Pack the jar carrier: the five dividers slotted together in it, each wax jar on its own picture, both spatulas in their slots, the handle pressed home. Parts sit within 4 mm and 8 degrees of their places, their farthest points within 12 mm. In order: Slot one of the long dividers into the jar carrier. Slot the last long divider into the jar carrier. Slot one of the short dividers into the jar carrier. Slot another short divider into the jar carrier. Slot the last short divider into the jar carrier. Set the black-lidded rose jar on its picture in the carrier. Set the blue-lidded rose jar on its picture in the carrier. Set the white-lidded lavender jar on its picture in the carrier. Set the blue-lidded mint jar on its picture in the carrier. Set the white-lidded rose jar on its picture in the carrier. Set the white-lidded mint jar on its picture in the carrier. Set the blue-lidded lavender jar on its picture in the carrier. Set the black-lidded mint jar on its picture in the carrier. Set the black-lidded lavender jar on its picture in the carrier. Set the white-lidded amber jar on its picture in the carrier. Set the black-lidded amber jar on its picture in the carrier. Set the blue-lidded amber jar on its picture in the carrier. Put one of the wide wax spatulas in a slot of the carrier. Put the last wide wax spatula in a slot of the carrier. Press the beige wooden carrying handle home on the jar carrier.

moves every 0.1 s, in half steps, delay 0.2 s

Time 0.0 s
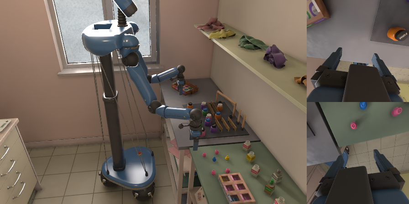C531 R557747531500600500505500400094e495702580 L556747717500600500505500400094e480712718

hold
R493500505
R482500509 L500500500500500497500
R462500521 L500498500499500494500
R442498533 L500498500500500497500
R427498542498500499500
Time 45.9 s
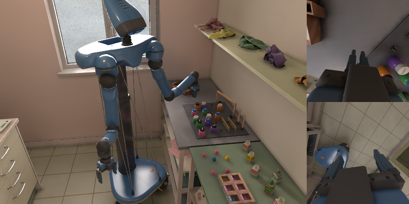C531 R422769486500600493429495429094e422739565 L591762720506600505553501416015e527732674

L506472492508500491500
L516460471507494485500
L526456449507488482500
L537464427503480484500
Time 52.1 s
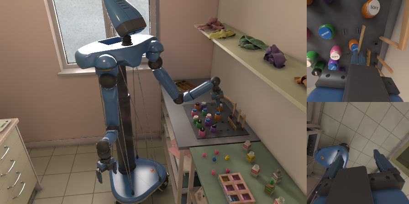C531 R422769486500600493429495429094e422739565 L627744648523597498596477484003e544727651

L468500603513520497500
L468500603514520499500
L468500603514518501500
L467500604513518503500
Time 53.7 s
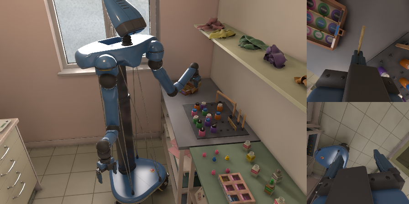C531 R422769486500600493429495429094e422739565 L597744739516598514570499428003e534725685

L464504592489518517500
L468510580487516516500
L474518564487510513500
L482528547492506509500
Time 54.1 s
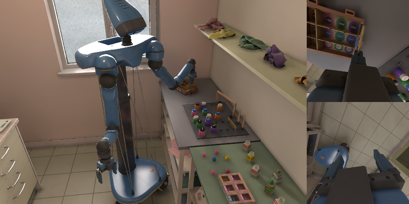C531 R422769486500600493429495429094e422739565 L589745760506600506558501419003e537716700

L488532534
L492530519
L496522507
L499512502
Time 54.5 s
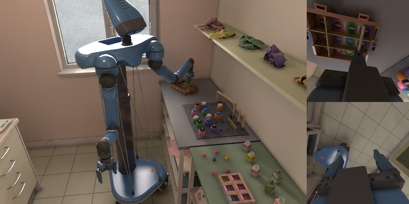C531 R422769487500600493429495429094e422739565 L584751772499600499553500416003e538708709

L500504500
hold
hold
hold
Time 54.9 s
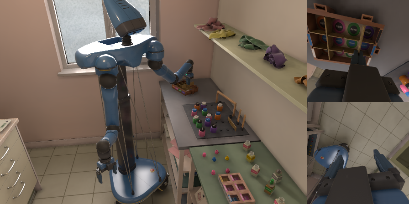C531 R422769486500600493429495429094e422739565 L584754773499600500554500416003e538708709

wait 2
L502506501
L502512501498502499500
L500516500
L500518500
L500522500
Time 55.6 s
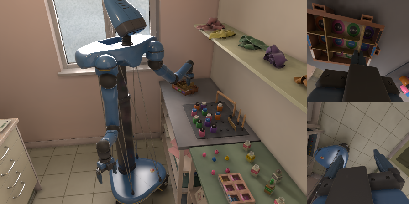C531 R422769486500600493429495429094e422739565 L584756773500600499553500415003e538708709

L500526500
L500530500
L500532500
L500532500
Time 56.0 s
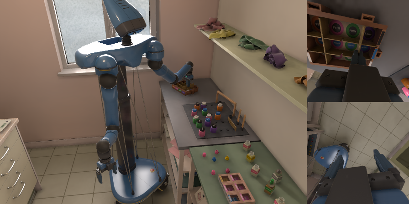C531 R422769486500600493429495429094e422739565 L584760773500600499553499415003e538708709

L501528498
L501520498
L500514500
L500508500500500500500
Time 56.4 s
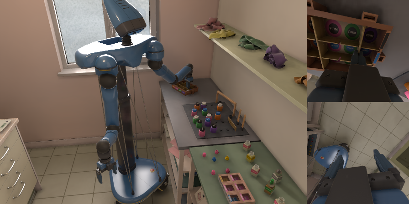C531 R422769486500600493429495429094e422739565 L584765773500600499553499415003e537709708

hold
hold
L500504500
L500500500500500500512
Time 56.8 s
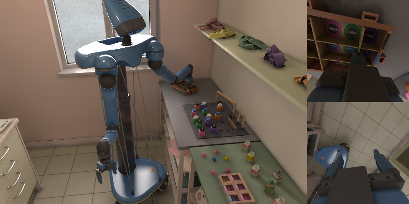C531 R422769486500600493429495429094e422739565 L584766773500600500553500415003e537709708

hold
hold
hold
hold
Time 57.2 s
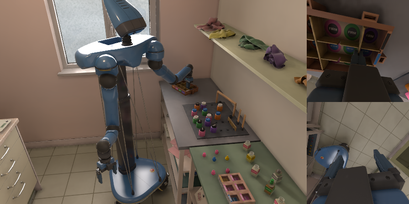C531 R422769487500600493429495429094e422739565 L584766773500600500553500415003e537709708

L500498500
hold
hold
hold
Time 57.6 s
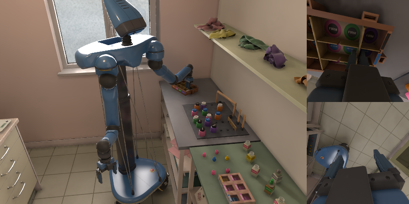C531 R422769486500600493429495429094e422739565 L584766773500600500553500415015e537709708

L500484500
L501468498500500500505
L505454491
L509448476500498500500
L519454451500494500500
